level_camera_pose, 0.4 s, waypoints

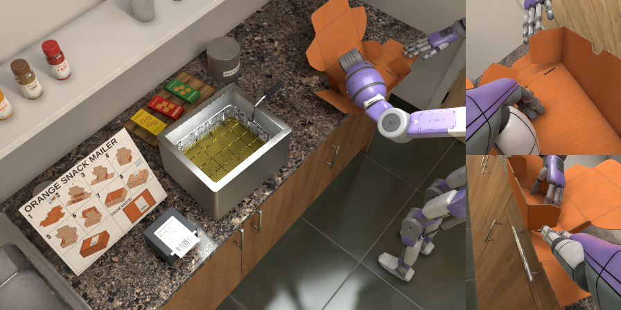R 758 1293 1312, -7 100 1, -99 -7 -8, 29, tips 56 104 74, 27 144 97, 4 153 102, -18 145 98. L 470 1307 1190, 0 100 2, -65 1 -76, 81, tips 15 1 124, 21 -95 125, 4 -95 125, -13 -96 121. Base. Camera 2234, 0 83 55, 100 1 0
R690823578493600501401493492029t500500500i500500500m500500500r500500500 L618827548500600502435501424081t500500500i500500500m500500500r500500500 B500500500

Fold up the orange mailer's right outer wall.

R694828566484599504404484525029t501500500m500500499 L618830547501600500434501425066t500493501i500501500m499495501
